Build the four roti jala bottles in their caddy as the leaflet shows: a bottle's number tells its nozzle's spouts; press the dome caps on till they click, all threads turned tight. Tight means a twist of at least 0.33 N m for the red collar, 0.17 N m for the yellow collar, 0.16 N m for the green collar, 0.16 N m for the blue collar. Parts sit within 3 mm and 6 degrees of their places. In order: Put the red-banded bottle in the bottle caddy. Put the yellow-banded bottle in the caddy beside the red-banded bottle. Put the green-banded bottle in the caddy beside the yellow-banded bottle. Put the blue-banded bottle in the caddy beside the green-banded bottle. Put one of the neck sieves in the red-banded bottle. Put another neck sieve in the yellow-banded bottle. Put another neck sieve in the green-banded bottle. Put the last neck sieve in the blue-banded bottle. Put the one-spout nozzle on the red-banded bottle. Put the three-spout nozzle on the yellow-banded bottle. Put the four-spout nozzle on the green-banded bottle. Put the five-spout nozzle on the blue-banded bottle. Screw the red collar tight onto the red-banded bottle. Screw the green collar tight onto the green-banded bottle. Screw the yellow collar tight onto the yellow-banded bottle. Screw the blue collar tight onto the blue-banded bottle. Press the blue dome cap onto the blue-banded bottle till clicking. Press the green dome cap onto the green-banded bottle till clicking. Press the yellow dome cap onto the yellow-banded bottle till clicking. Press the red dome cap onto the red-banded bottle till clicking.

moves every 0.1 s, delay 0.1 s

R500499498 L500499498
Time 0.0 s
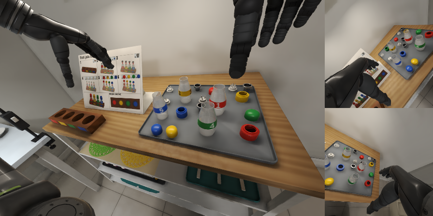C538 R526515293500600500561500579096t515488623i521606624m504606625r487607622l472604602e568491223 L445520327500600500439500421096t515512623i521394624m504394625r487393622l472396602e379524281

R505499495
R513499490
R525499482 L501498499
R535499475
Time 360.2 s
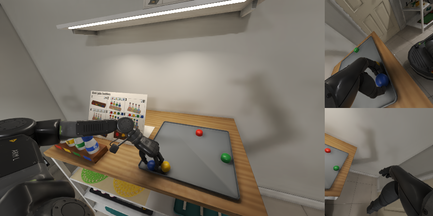C529 R593525279500600500563500578096t515488623i521606624m504606625r487607622l472604602e615526210 L478620336501600500405501531038t513482624i525429626m507429623r490460560l478460554e392551310

Li499496500m500489502
Lt501501500m500489502r500500502
Lt501499500m499492501r500500502l500500502
L500504499r500500502
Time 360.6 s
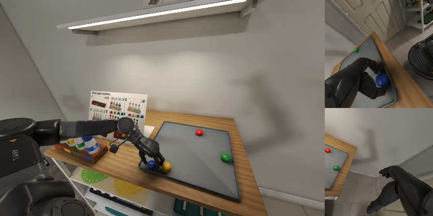C529 R593525279500600500563500578096t515488623i521606624m504606625r487607622l472604602e615526210 L478620336502600500405502531047t514484624i524424626m507421625r490460562l478460556e392551310

L501505499r500500502
L501505500m500499501r500500502l501500502
Lm500503500r500500502
Lm501506500
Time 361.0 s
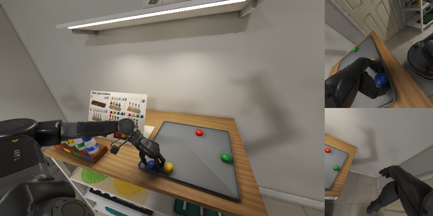C529 R593525278500600500563500578096t515488623i521606624m504606625r487607622l472604602e615526210 L478622336500600500405501531049t515483624i524424626m506415626r490460565l478460558e392552310

Lm500507500l500501501
Lm500505500
Lt500498500i500504500
Lt500492500i500510500m500506500
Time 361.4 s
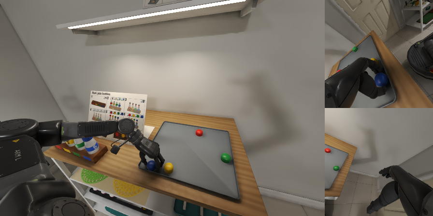C529 R593525279500600500563500578096t515488623i521606624m504606625r487607622l472604602e615526210 L478622336500600500405500531045t515483624i524424626m506422626r490460566l479461560e392552311

Lt500489500i500513500m500511500
Lt500496500i499504499m500513499
Lt501494499i498506498m500501499
Lt502479495i498510497m500504497r500499498l501499498
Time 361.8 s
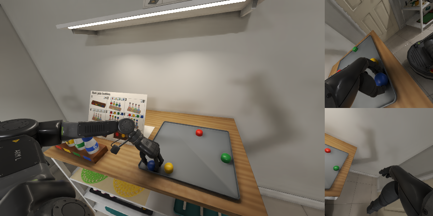C529 R593525279500600500563500578096t515488623i521606624m504606625r487607622l472604602e615526210 L478622336500600500405500531035t514481625i525431626m506430626r490460566l478461560e392552311

Lt503473493i499512497m500506497r500500497
Li499513496m500508497r500500497l501500497
Lt503475493i498516496m500510497r500500497l500500497
Lr500500497
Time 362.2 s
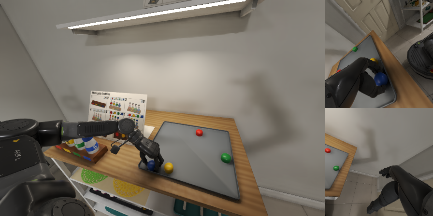C529 R593525279500600500563500578096t515488623i521606624m504606625r487607622l472604602e615526210 L478622336500600500405500531033t515478624i525430626m506429625r490460563l479460557e392552311

Lr500500497l500500498
Lr500500497l501499498
hold
Lr500499498l500499498
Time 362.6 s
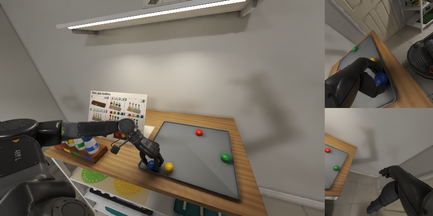C529 R593525279500600500563500578096t515488623i521606624m504606625r487607622l472604602e615526210 L478622336500600500405500531033t515478624i525431626m506430625r490460559l479460554e392552311

L500493499
L500482499
L499466499r499499499l500499498
L498451499500499500500
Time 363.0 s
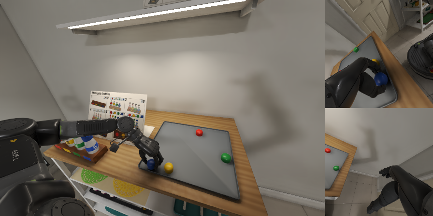C529 R593525279500600500563500578096t515488623i521606624m504606625r487607622l472604602e615526210 L478618336500600500405500531033t515478624i525431626m506430625r490459558l479459552e392551310

L494442501500496500500
L488439503500493500500t503474492r500499499
L480443505500488501500t504471491i497518495m500512496
L473449507500484501500t504468489i496520494m499514495r500498499
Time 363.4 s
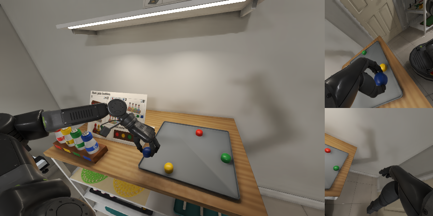C529 R593526278500600500563500578096t515488623i521606624m504606625r487607622l472604602e615526210 L475597337500600500403500525033t515478624i525431626m506429625r490458556l478458551e389544305

L467459509500480500500t504467489
L464471509500479500500t504470490i497519494m500513495
L463480510500478500500t503476493i498516495m501509497
L464486510500479500500
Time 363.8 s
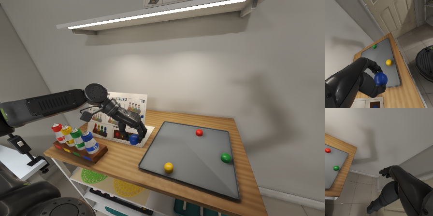C529 R593525279500600500563500578096t515488623i521606624m504606625r487607622l472604602e615526210 L462583340500600500400500500033t515478624i524431626m506430625r490457556l478458551e384533291

L464488511500479500500i498516496
L465489510500479500500
L464488510500478501500
L464488510500478501500e498492474
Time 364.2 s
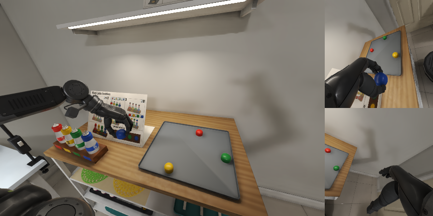C529 R593525279500600500563500578096t515488623i521606624m504606625r487607622l472604602e615526210 L448579345500600500404501472033t515478624i525431626m507430625r490457556l478458551e382528278

L464488510500478501500e497498477
L465489510500479500500e495505481
L464489510500479500500e496504482
L464489511500479501500e498500484
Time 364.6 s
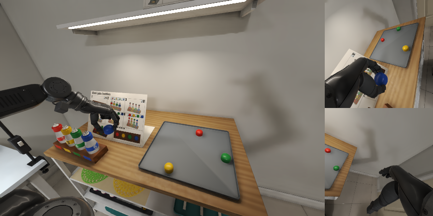C529 R593526279500600500563500578096t515488623i521606624m504606625r487607622l472604602e615526210 L434575348500600500416500446033t515478624i525431626m507430625r490457556l478458551e381526268

L464489510500478501500e498501486
L465489510500478501500e499500488
L464488510500478500500e500500489
L463488511500478501500e500500492
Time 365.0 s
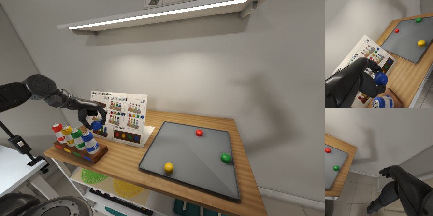C529 R593526279500600500563500578096t515488623i521606624m504606625r487607622l472604602e615526210 L420571353500600500435500424033t515478624i525431626m507430625r490457556l478458551e380528263

L464489511500479501500e501498494
L465491511500479501500e500500496
L467502509500480500500e499503497
L473519508500483500500e497506497
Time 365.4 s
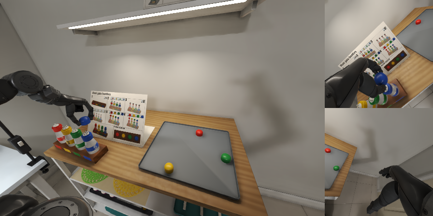C529 R593526279500600500563500578096t515488623i521606624m504606625r487607622l472604602e615526210 L405567356500600499459500409033t515478624i525431626m507430625r490457556l478458551e380527260

L481531506500488501500t504472492i496518495m499511497
L491532503500494501500t504474492i497517495m499510497
L498522501t504471491i497518494m499511496
L502510500t503475493i497516495m500509497
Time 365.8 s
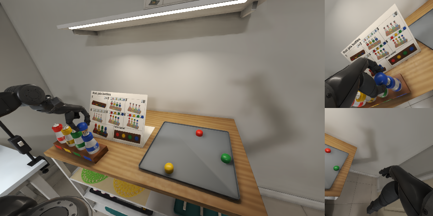C529 R593526279500600500563500578096t515488623i521606624m504606625r487607622l472604602e615526210 L399578358500600499472499404033t516478624i525431626m506430625r490457556l478458551e380529260

L502502500
hold
hold
L502504503493500503500
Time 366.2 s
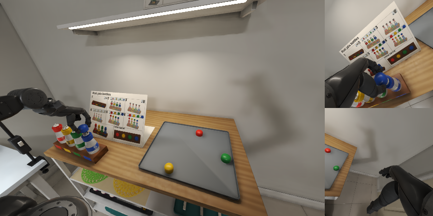C529 R593526279500600500563500578096t515488623i521606624m504606625r487607622l472604602e615526210 L399580359500600499472499404033t516478624i524430626m506430625r490457556l478458551e379530260

L503509506486500505500
L504513508482500506500
L503512507483500505500
L502509504489500504500
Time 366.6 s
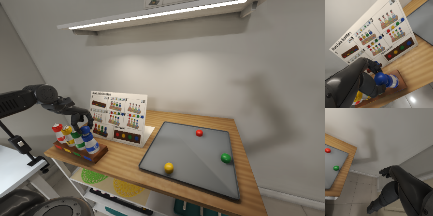C529 R593526279500600500563500578096t515488623i521606624m504606625r487607622l472604602e615526210 L399584360495598482473481406033t516478624i524430626m506430625r490457556l478458551e381527268

L501505500
L500501495t501475493i498516496m500508498
L499499492501500500500
L499499492505500498500
